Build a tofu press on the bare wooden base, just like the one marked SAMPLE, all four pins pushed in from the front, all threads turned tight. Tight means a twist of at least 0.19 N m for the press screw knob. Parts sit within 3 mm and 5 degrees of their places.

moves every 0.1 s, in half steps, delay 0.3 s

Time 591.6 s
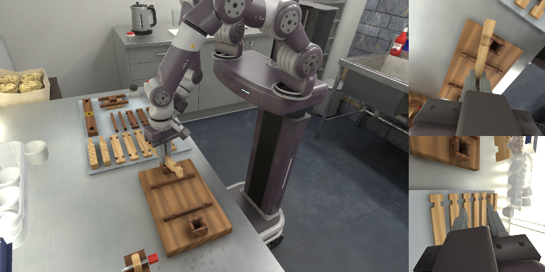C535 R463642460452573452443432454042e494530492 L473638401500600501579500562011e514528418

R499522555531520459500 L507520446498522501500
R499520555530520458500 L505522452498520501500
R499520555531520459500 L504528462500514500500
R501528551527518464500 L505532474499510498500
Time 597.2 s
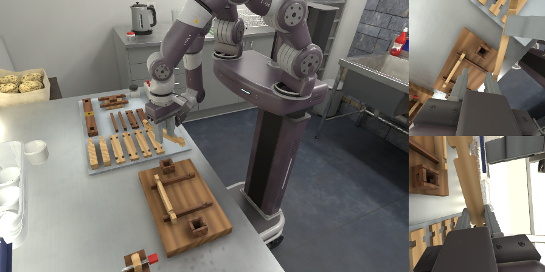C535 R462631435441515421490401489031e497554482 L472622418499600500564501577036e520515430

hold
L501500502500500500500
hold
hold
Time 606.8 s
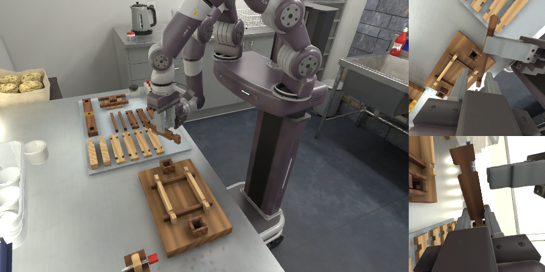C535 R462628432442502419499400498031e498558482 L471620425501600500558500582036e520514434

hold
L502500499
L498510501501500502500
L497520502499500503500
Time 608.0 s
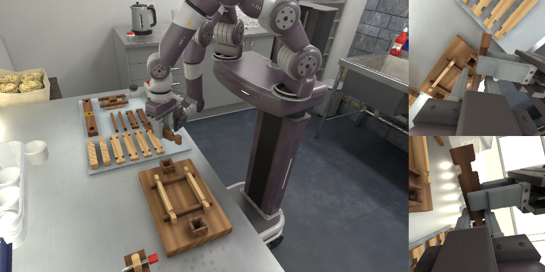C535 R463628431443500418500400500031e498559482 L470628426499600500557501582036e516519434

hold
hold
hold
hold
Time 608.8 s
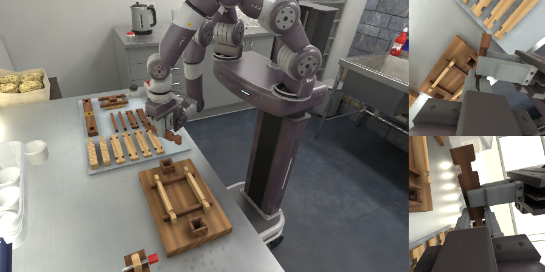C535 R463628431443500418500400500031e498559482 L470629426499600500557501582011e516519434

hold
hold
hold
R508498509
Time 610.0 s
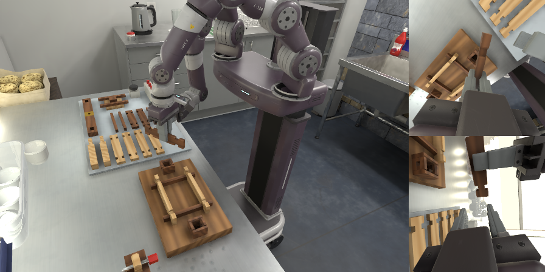C535 R461632451436526428488404477042e495549489 L473631419499600500544500590011e516519429

R470528603540524466500 L532514438500464500500
R471526608539526464500 L532514438497464499500
R473526609538526462500 L532514438497464499500
R475526607533526458500 L532516438500462500500
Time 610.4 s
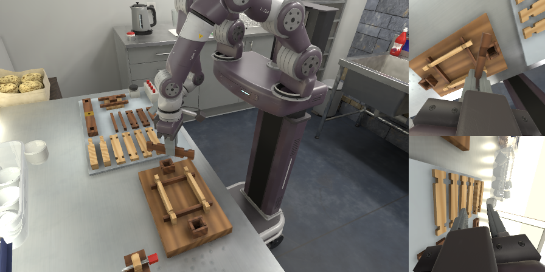C535 R455639473435559452463420453042e489536499 L480634405499600501518500598011e519521420

R477524606529524456500 L529516437500462500500
R479522605525524454500 L529514437497464499500
R480520607523524453500 L530514439497466499500
R483516591517520459500 L527512448500470500500
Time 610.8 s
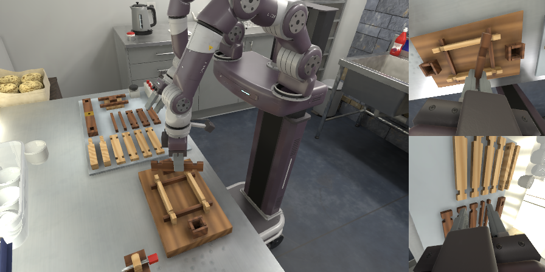C535 R449645495450585480434448446042e483527510 L486638391499600501490499599011e521524411

R489510561510514470500 L518510468500480500500
R493506542505510478500 L512508481497488499500
R494504536503508482500e462500519 L509508485497492499500e501504497
R494504539504506483500 L509508485500492500500
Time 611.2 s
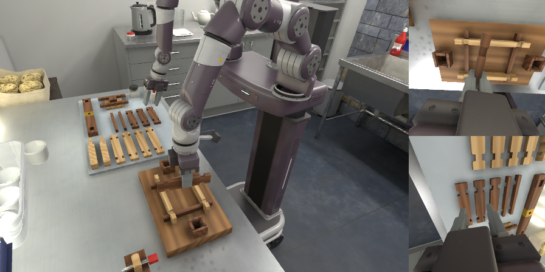C535 R445649513476597496416477452042e477525519 L491641380500600500469500595011e524527404

R491504539504506483500 L508506483500490500500
R492512533502506485500 L508510486500492500500
R494522528501506487500 L506514491500496500500
R494530525500504488500 L504518495500496500500
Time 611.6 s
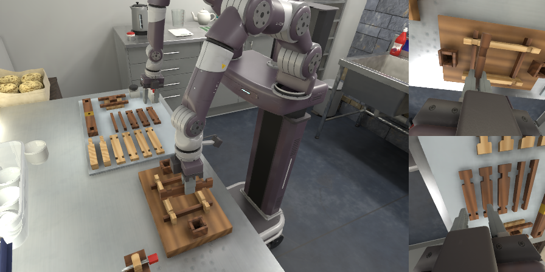C535 R444650521489599499411490456042e467525523 L493643376500600500462500593011e524529402

R497534525500504488500 L505518497
R498538520500504493500 L503518498
R499540510501502497500 L502520499
R501532502 L503516501
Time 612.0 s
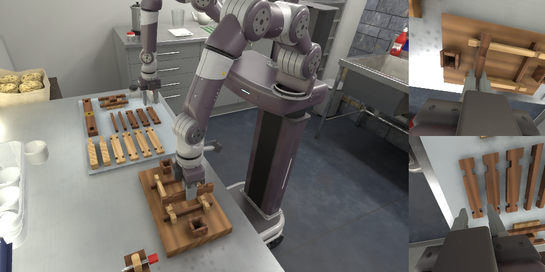C535 R443657526499600500409499459042e461531527 L494647375500600500459500591011e523532400

R502514499
L503500501
L503498501
hold
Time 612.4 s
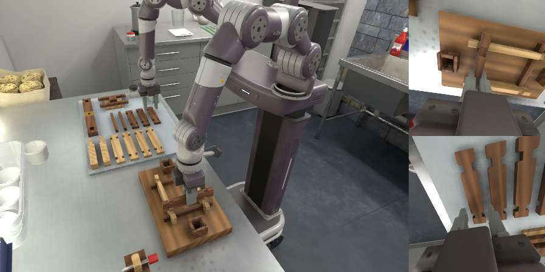C535 R442664527501600500408501460042e458538528 L494651375500600500459500591011e523534399

R501502502 L502500499
R503508501 L502506499501498502500
R503514501 L502510499
R504520500500498500500 L502514499
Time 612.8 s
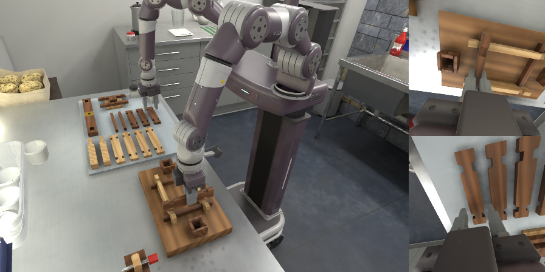C535 R442664527500600500408500460042e458538528 L494651375500600500459500591011e523535399

R503522501 L503518501
R500518500 L503518501
R502512499 L501516502500500500500
L501512502
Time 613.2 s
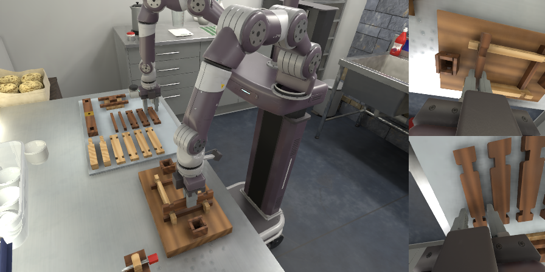C535 R443668527501600500409501459042e457542528 L494654374500600500459500591011e522537398

L501508502
hold
hold
hold
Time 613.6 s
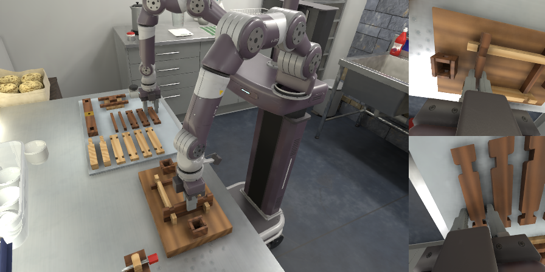C535 R443669527501600500409501459042e456543528 L494657374500600500459500591011e521540397

R503502501501500502460
R503502501501500502460
R502502499500500500462
hold
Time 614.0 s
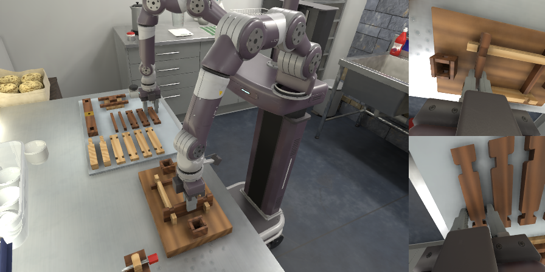C535 R443669527501600501409501459038e456543528 L494657375500600500459500591011e521540397

hold
hold
hold
hold
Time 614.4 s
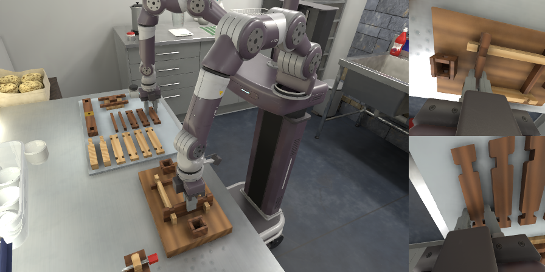C535 R443669527501600501409501459031e456543527 L494657375500600500459500591011e521540397

R501484502 L502498499500500500525
R502462496499500503500
R504444472498496515500
R510438444498490527500 L503496501
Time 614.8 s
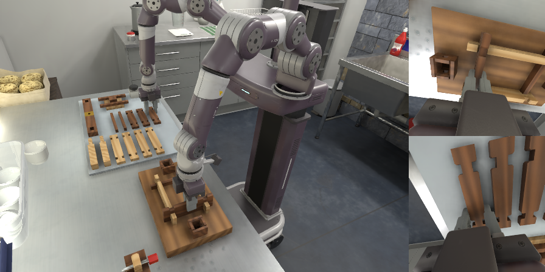C535 R443668527501600501409501459031e457542527 L494657374500600500459500591029e521540397

R516448417496484538500 L504482500
R518462397491478546500 L503464501
R517466388484476550500 L499442506500504500500
R518466385479476549500 L494426513500508500500
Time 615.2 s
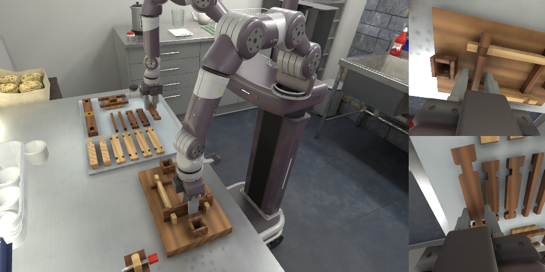C535 R444657517482598499413484453031e463531519 L494656374500600500459500591036e522539398

R521466386475474546500 L486426537500520500500
R521464386469474545500 L474434561500534500500
R523462386465474543500 L468444577500542500500
R523462386463474539500 L465450583502546499500
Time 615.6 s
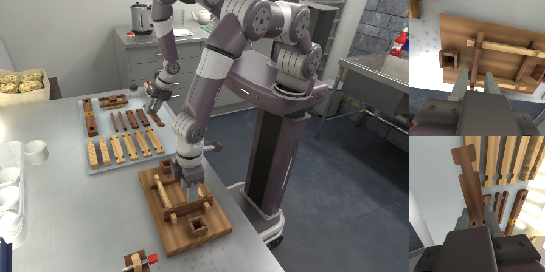C535 R448650493450585481435449444031e471532502 L492642378500600500466500594036e524528403

R527462384459474537500 L463452584502550499500
R530462385457474534500e556550461 L463454584500550500500e496482531
R531460387456476532500 L464458586500550500500
R532458388454476529500 L463462589500552500500
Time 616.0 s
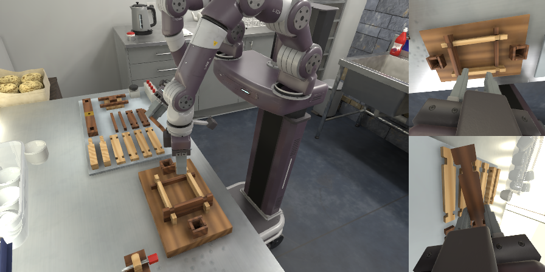C535 R452642469435558452464420452031e478541488 L485631395500600500499500600036e523519416

R533458390452476525500 L462468590503552501500
R533460394453476522500 L461476588502550499500
R529466414459480518500 L467480572502542499500
R523476439470486512500 L479486553503532501500
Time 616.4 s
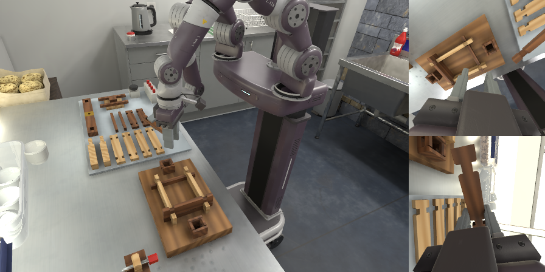C535 R458633445436524427490403478031e489552479 L477623414500600499536501593036e521514428

R515488467483492506500 L489492531
R508496490494496501500 L497496511501506502500
R502498499 L501498502500502500500
hold
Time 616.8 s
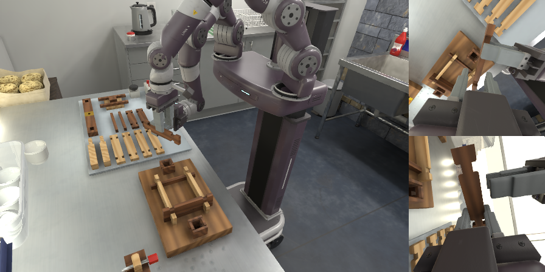C535 R463628431442500418500400499031e493560474 L471620425500600500556500583036e520514434

L501500502
hold
hold
L499508503
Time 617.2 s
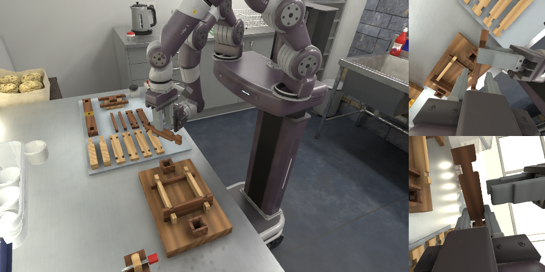C535 R463628430443500418500400500031e493560474 L471620425500600500557500582036e520514434

L496520505
L496530505498498501500
L499534503
L501528502
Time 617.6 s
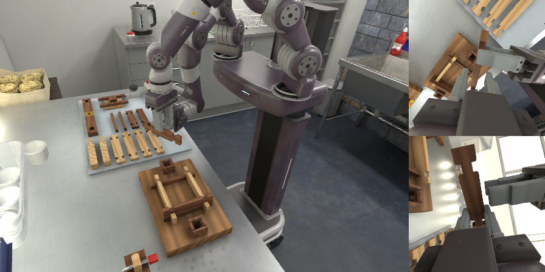C535 R463628430443500418500400500031e493560474 L470622426500600500557500582036e519516434

L501516502
L503508501
hold
hold
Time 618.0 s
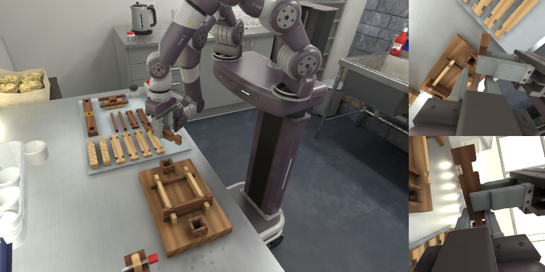C535 R463628430443500418500400500031e493560474 L470628426500600499556501583036e516519434

L501498502500500500464
hold
hold
hold
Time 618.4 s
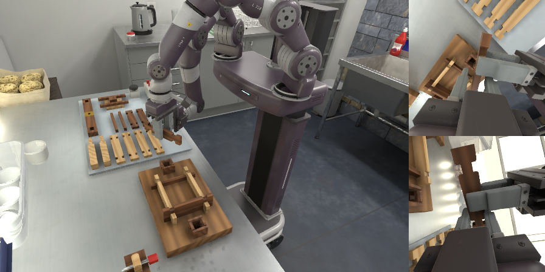C535 R463628430443500418500400500031e493560474 L470629426500600499556501583028e516519434

L503498501
hold
hold
R501498502500500500511
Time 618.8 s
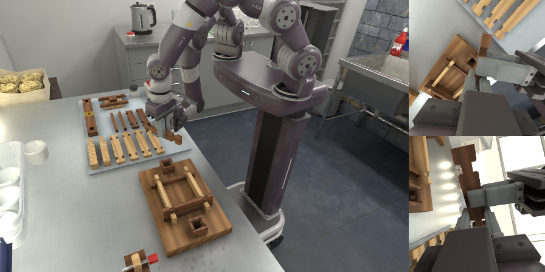C535 R463628430443500418500400500031e493559474 L470629426500600499556501583011e516519434

hold
hold
R503498501
hold
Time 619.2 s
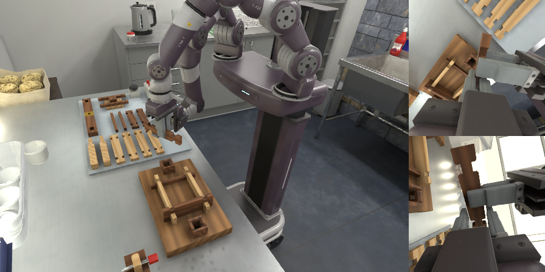C535 R463628430443500418500400500042e493559474 L470629426500600499556501583011e516519434

hold
R508498509
R517498523
R515504535506502494500 L503500498500496500500
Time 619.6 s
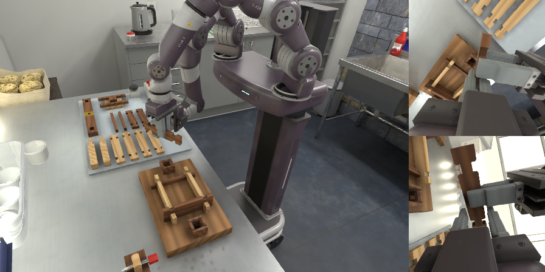C535 R463628430443500418500400500042e493559474 L470629426500600499556501583011e516519434

R504516547520506483500 L506502494500488500500
R491526550531510474500 L509506487500480500500
R483528548535512466500 L512512481500472500500
R478528544537514465500 L513514475501466502500
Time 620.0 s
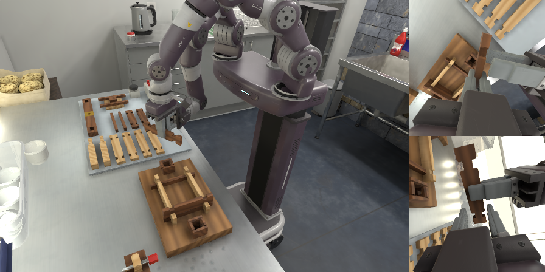C535 R465630438442509419494400493042e492557476 L470629425500600499553500585011e516520434

R478528544536514463500 L515514474499464503500
R481528545536516463500 L515514474498464501500
R482526547536516463500 L514514477500464500500
R483526548535516462500 L516514476500464500500
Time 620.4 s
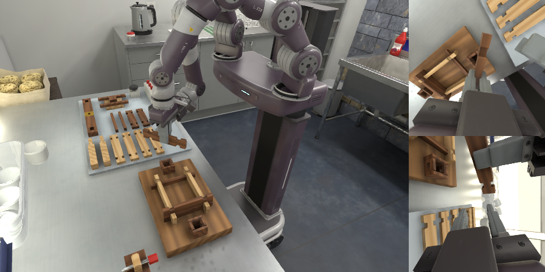C535 R460636448441544432468411469042e489542481 L473632420499600500531500595011e516521430

R483524548532516461500 L516514476500464500500
R483524548532518461500 L513516475500464500500
R483522548532518461500 L513514475498466501500
R485522547531518459500 L516514476498466501500
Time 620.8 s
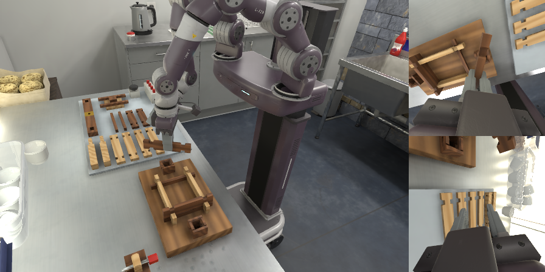C535 R457642458452574454441433455042e486530486 L476636415499600500504500600011e516523427

R486522546531518459500 L514514477500464500500
R487520548530518458500 L514518477500464500500
R487520548528518459500 L514522477500466500500
R489532542524516464500 L512530481500474500500
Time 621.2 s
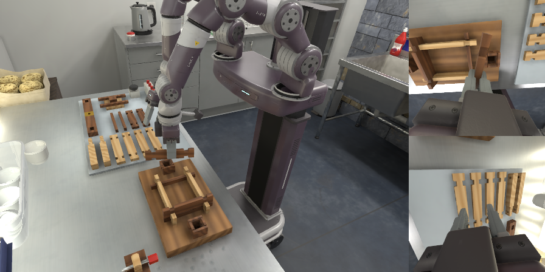C535 R453647468473594479419466452042e481525490 L478640409499600500477500597011e516525423

R491554531518512472500 L506536491500486500500
R496562519511508484500 L503534498
R499554510 L502526499
R502534503 L503516501498500501500
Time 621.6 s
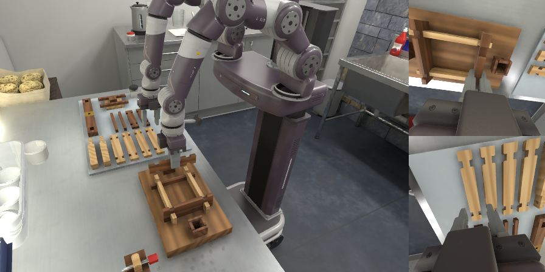C535 R451655476498600498409497458042e473532491 L480646405500600500459500591011e514530419

R503514501
hold
L503498501
hold
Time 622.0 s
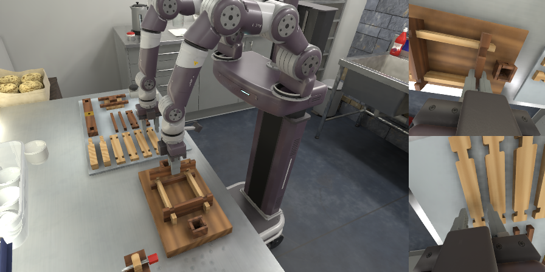C535 R450664478500600500408500460042e470540490 L480651405499600499459500591011e513533419

R503502501 L501502502
R504506502502498499500 L499506503502500499500
R505514504 L499510503
R504522502 L500514500
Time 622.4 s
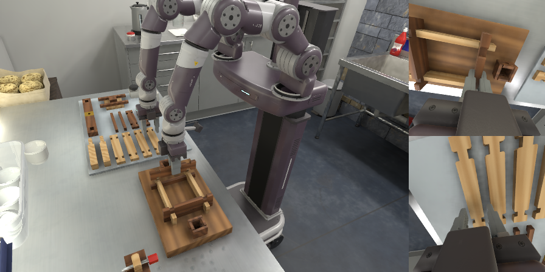C535 R451664478500600500408500460042e469540490 L480651405499600499459500591011e513533419

R504522502 L501518502
R501516502 L503518501
R501508502 L503516501
L503512501
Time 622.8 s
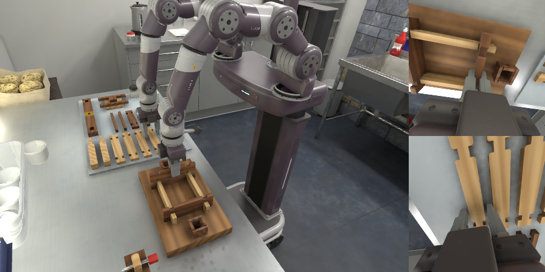C535 R451668478501600501409501459042e468544489 L480654406500600500459500591011e511536418

L501506502
hold
hold
R503500501500500500460
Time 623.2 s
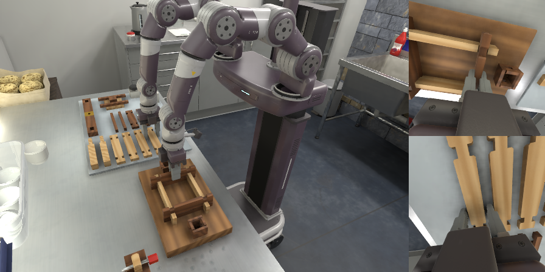C535 R451669478501600501409501459042e468545489 L480657406500600500459500591011e510538418

R503500501500500500460
R503500501500500500466
hold
hold
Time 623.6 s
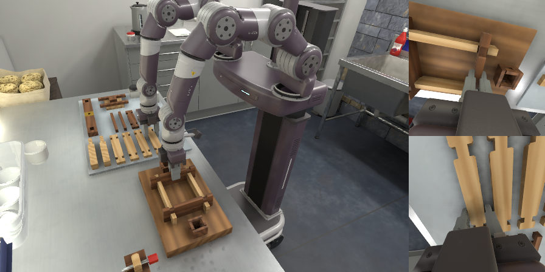C535 R451669478501600501409501459031e468545489 L480657406500600500459500591011e510538418

hold
R501482502 L502498499500500500525
R502462499499500503500
R503446486493496511500
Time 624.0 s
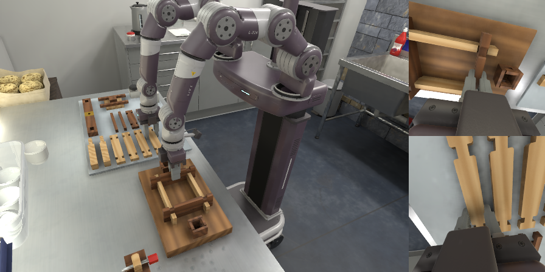C535 R451669478501600501409501459031e468545489 L480657406500600500459500591011e510538418

R506440472487490520500 L503496501
R508448460480486532500 L503482501
R509462450474482538500 L501464502
R510466444472482541500 L500442504500502500500
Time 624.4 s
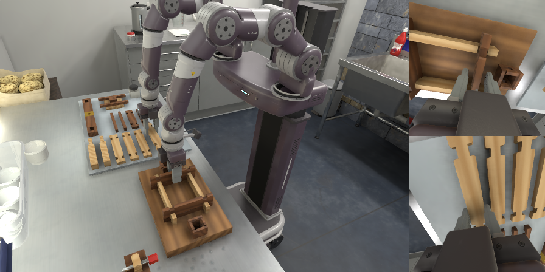C535 R451659475492600495411491456031e473535490 L480657406500600500459500591036e510538418

R512466443469482541500 L499428506500508500500
R513466445467482542500 L497426514500522500500
R514464444467480542500 L492432524502536499500
R514462444466482540500 L489440531502546499500
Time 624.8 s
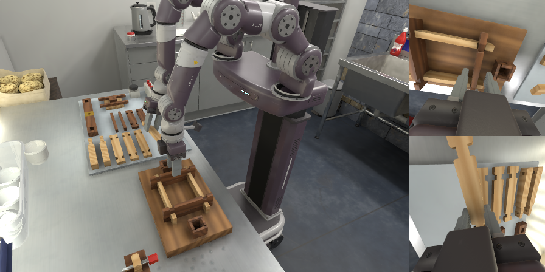C535 R453652464466590473424457451031e481531487 L480646406500600500461500592036e514529420

R513462445465482538500 L488448533500548500500
R514462444463482539500 L488452533500548500500
R517462444463484539500 L488454533500548500500
R518460446462486538500 L488460533500550500500
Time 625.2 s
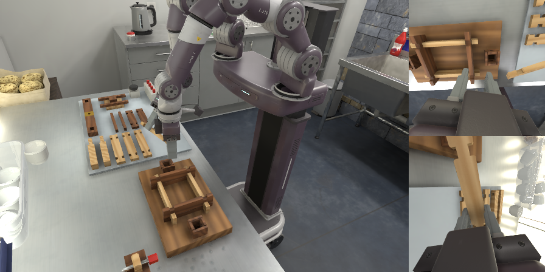C535 R456644452448567447448426457031e486536483 L477633412500600500492500600036e518520425

R519458448462486538500 L490466532502550499500
R519460448462484538500 L489472531502548499500
R520460450461486536500 L487476532500546500500
R519466462466490528500e521556499 L491480527500538500500e499494510
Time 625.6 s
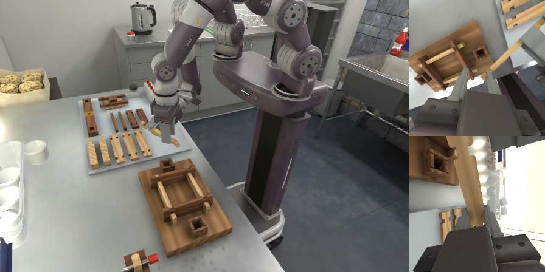C535 R459635440440534427476406476031e490547478 L475624419500600500529500596036e520516430

R515476474475492520500 L494486520500528500500e495492510
R510486486487494510500 L497492511500514500500e496496505
L500498504500504500500e497500502
R502500499500500500500 Le500502500
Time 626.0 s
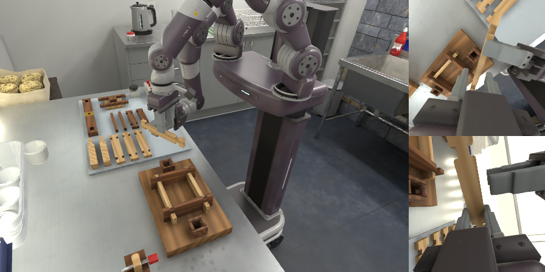C535 R462628431442502418499400498031e494558476 L472620425500600500555500583036e520513434

hold
hold
L501508502
L497520502501500502500
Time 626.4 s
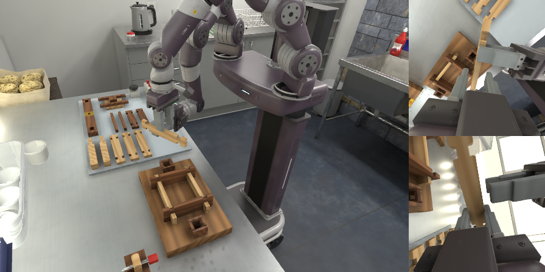C535 R463628430443500418500400500031e494559476 L472620425500600500557500582036e520513434

L497530502
L499532503
L501526502
L501518502
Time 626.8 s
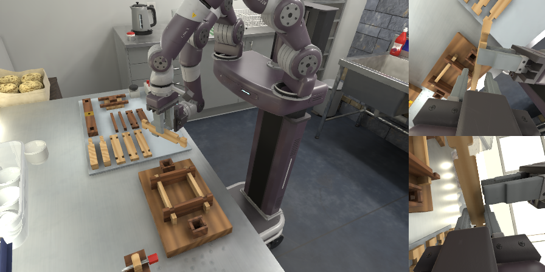C535 R463628430443501418500400499031e494559476 L471624425500600500557500582036e518516434

hold
hold
L503498501
L503498501500500500464
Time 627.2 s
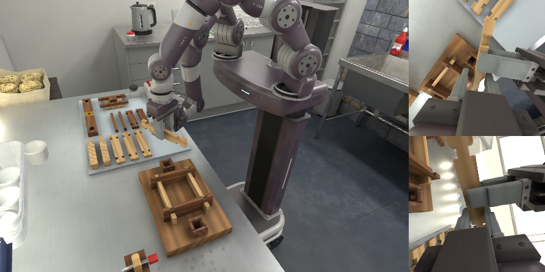C535 R463628430443501418500400499031e494559476 L471629425500600500557500582036e516519433

hold
R501498502
R501498502498500501500
hold
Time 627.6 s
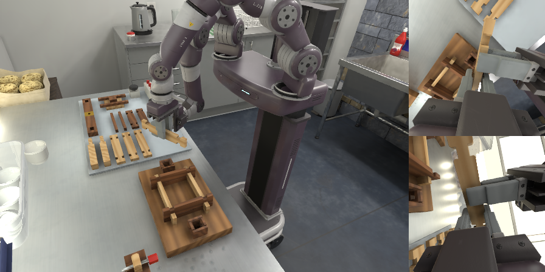C535 R463628430443501418500400499031e494559476 L471629425500600500557500582011e516519433

hold
R501498502500500500511
hold
R503498501
